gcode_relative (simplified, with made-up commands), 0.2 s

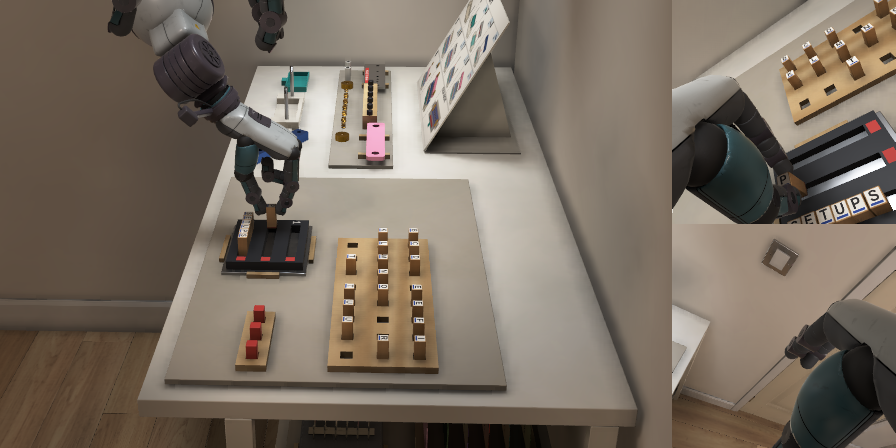R 670 -183 522, 0 0 -100, 100 0 0, 119, tips 21 -14 152, 30 130 154, 6 130 155. L 580 355 76, 0 2 -100, -96 -27 0, 1, tips 21 -42 153, 24 -72 155, 9 -55 79. Camera 984 -1036 768, -19 87 -45, 98 21 -1

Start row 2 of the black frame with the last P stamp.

T1 G91 G1 X-0.1 Y0.0 Z0.0
T2 G91 G1 X-0.7 Y0.4 Z0.0 A0.0 B0.0 C-0.2 S0.0
